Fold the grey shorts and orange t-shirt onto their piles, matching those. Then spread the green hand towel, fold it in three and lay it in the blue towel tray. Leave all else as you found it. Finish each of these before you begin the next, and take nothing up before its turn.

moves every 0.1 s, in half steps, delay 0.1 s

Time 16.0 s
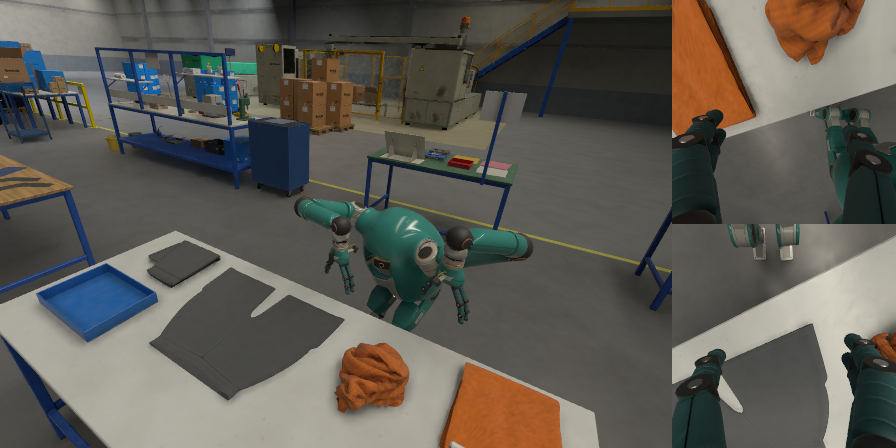C527 R510693503500600500560500420126t500425646i512574647m488574647e473646566 L591669445500600501440499580126t500575645i512426647m488426647e655633476

hold
B504502497
B515506491
B530511483
B543516475
B551519471
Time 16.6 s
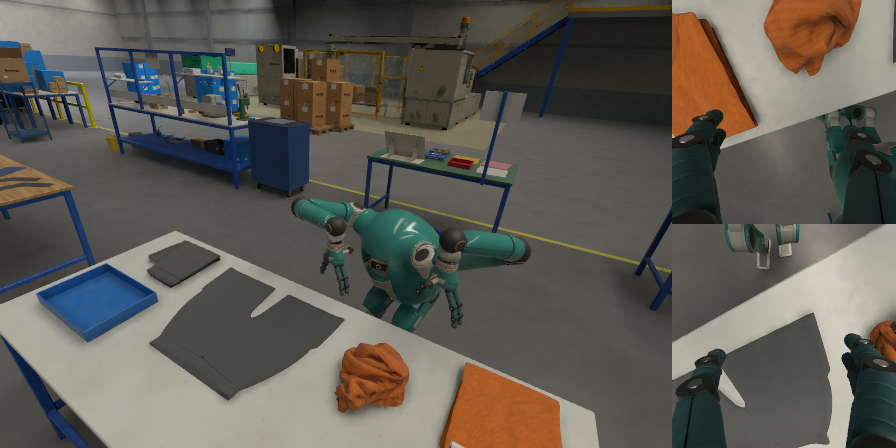C527 R500693497499600500556500417126t500425646i512574647m488574647e466646562 L578669436500600500444499583126t500575645i512426647m488426647e643633463

B553520469
B549519471
B541516476
B529511483
B514505491
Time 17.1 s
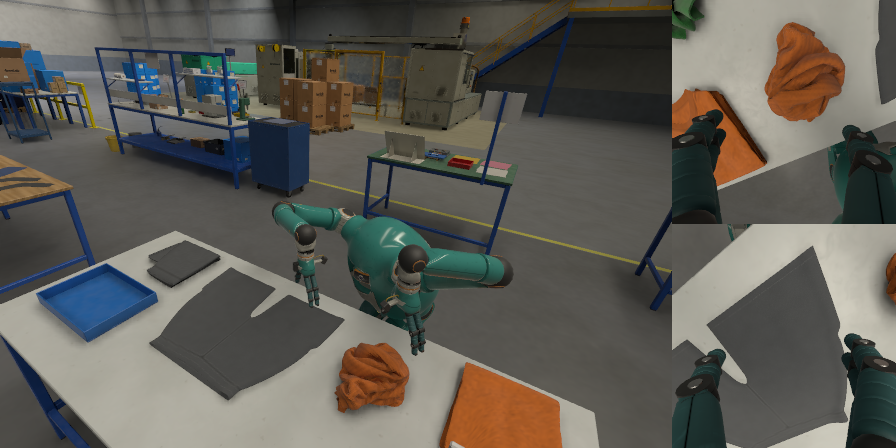C527 R477693483500600500547500412126t500425646i512574647m488574647e450646552 L549670415500600501452499588126t500575645i512426647m488426647e617633436

hold
hold
hold
hold
hold
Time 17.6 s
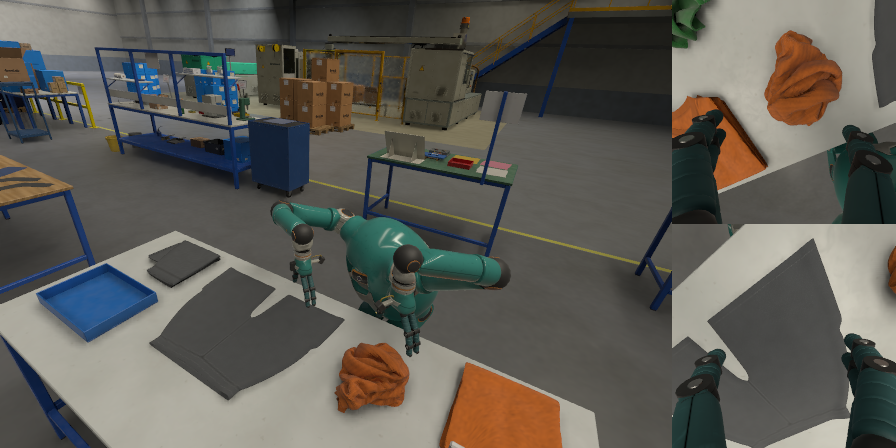C527 R477693484500600500547500412126t500425646i512574647m488574647e450646552 L549670415500600501452499588126t500575645i512426647m488426647e616633436

hold
hold
hold
hold
hold
